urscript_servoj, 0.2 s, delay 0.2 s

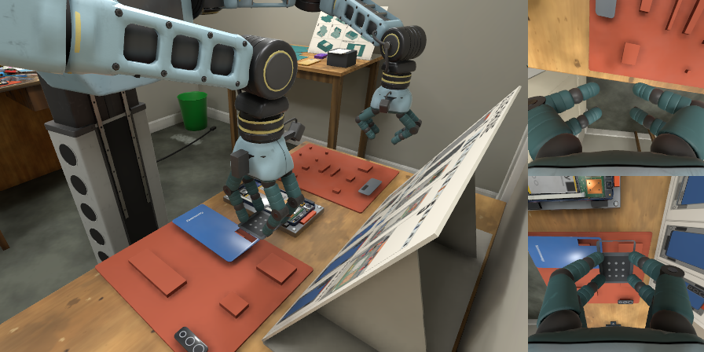R joints 97 43 -111 111 -91 73 -100, 432 -145 96, 0 0 -100, 98 -22 0, 32, tips 19 -24 131, 19 24 131, -19 24 131, -19 -24 131. L joints 93 45 -112 81 -85 71 -148, 538 275 66, -1 1 -100, -100 5 1, 36, tips 19 26 111, 19 -26 111, -19 -26 111, -19 26 111. Torso joints 678. Base. Camera 625 -497 405, -41 76 -51, 88 47 -2
servoj([1.7008, 0.7422, -1.9346, 1.9297, -1.5799, 1.2798, -1.7470]) # right
rq_move(182) # right
set_thumb([0.019, -0.024, 0.131]) # right
set_index([0.019, 0.024, 0.131]) # right
set_middle([-0.019, 0.024, 0.131]) # right
set_ring([-0.019, -0.024, 0.131]) # right
servoj([1.6202, 0.7836, -1.9527, 1.4064, -1.4850, 1.2442, -2.5868]) # left
rq_move(172) # left
set_thumb([0.019, 0.026, 0.111]) # left
set_index([0.019, -0.026, 0.111]) # left
set_middle([-0.019, -0.026, 0.111]) # left
set_ring([-0.019, 0.026, 0.111]) # left
set_torso([0.678])
set_base([0.000, 0.000, 0.0000])

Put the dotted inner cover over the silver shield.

servoj([1.5815, 0.3422, -1.8946, 1.6985, -1.6041, 1.2470, -1.5707]) # right
rq_move(216) # right
set_thumb([0.019, -0.019, 0.130]) # right
set_index([0.019, 0.017, 0.129]) # right
set_middle([-0.019, 0.018, 0.129]) # right
set_ring([-0.019, -0.017, 0.129]) # right
servoj([1.6234, 0.7842, -1.9566, 1.4085, -1.4834, 1.2424, -2.5860]) # left
rq_move(173) # left
